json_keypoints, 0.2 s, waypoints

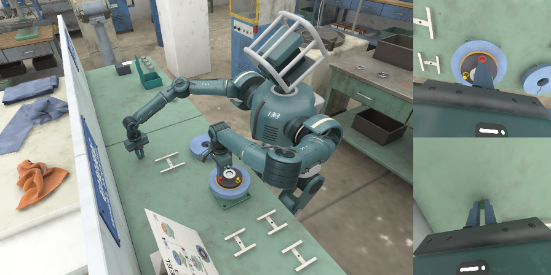R 588 -386 23, 0 -1 -100, -98 -19 0, 11. L 342 38 161, 1 -1 -100, -2 -100 0, 0. Base. Camera 659 649 912, -31 -71 -63, -89 45 -6
{"right": {"points": [588.2, -385.8, 142.8, 603.6, -383.5, 22.8, 572.9, -389.4, 22.8]}, "left": {"points": [340.9, 38.1, 281.0, 341.6, 27.5, 161.0, 341.9, 47.5, 160.9]}, "base": [0.0, 0.0, 0.000]}

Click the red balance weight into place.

{"right": {"points": [583.6, -383.5, 157.8, 593.6, -382.3, 37.8, 574.0, -386.1, 37.8]}, "left": {"points": [338.9, 55.0, 281.0, 339.1, 25.4, 160.9, 340.1, 85.4, 161.1]}, "base": [0.3, -0.2, 0.000]}
